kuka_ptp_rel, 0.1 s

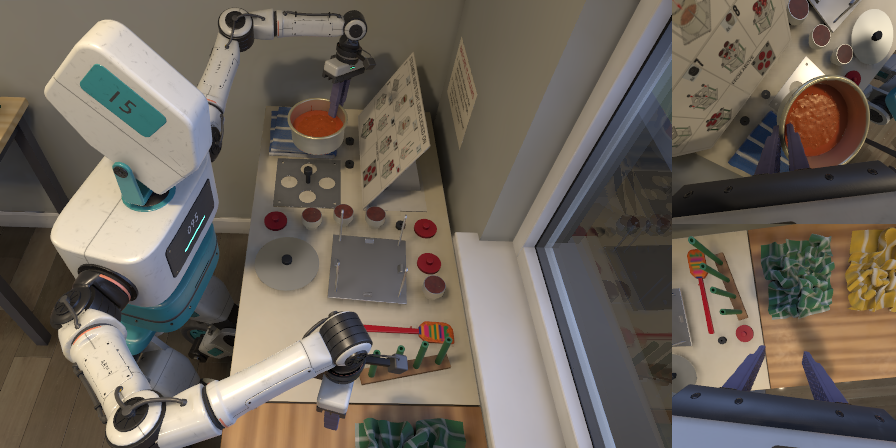R joints 115 37 -97 77 -72 102 -140, 520 -240 237, 0 0 -100, 0 -100 0, 68. L joints 8 115 -18 76 123 -97 -48, 299 600 191, -11 -17 -98, -47 -86 20, 11. Torso joints 253. Base. Camera 558 -571 1172, -12 61 -78, 97 25 5

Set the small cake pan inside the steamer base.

R: PTP_REL {A1 -0.08, A2 0.06, A3 -0.03, A4 0.12, A5 -0.04, A6 -0.11, A7 0.04}
L: PTP_REL {A1 -1.79, A2 0.89, A3 2.42, A4 2.55, A5 1.70, A6 1.48, A7 5.99}
L: GRIP(0.0)
SET_torso({t1 1.0})
